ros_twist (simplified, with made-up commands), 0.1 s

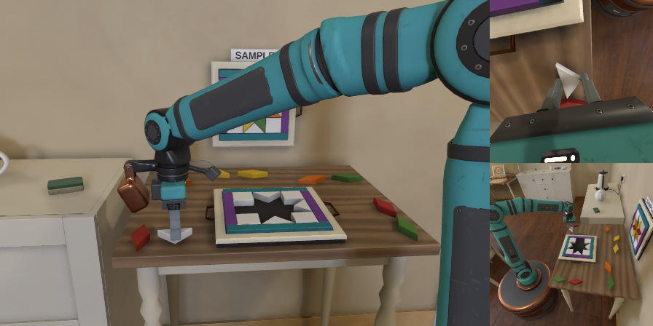R 584 255 36, 0 0 -100, -97 25 0, 37. Base. Camera -121 414 424, 86 -39 -31, -41 -91 1

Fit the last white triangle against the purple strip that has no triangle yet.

twist: {linear: {x: 0.020, y: -0.053, z: 0.091}, angular: {x: 0.00, y: 0.00, z: 0.41}}
gripper: {position: 0.027}
cmd_vel: {linear: {x: 0.000, y: 0.000}, angular: {z: 0.00}}
